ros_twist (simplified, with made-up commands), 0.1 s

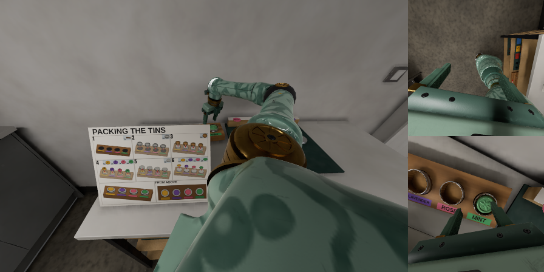R 282 -719 111, 17 -9 -98, -50 -86 -1, 64. L 360 309 330, 0 0 -100, 0 -100 0, 110. Base. Head -70 39. Camera 84 -81 537, 27 -73 -63, -94 -34 0

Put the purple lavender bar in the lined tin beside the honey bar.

right_twist: {linear: {x: -0.263, y: -0.067, z: -0.028}, angular: {x: 0.10, y: 0.16, z: 0.00}}
right_gripper: {position: 0.064}
left_twist: {linear: {x: 0.000, y: 0.000, z: 0.000}, angular: {x: 0.00, y: 0.00, z: 0.00}}
left_gripper: {position: 0.110}
cmd_vel: {linear: {x: 0.000, y: 0.000}, angular: {z: 0.00}}
head: {pan: 0.00, tilt: 0.00}
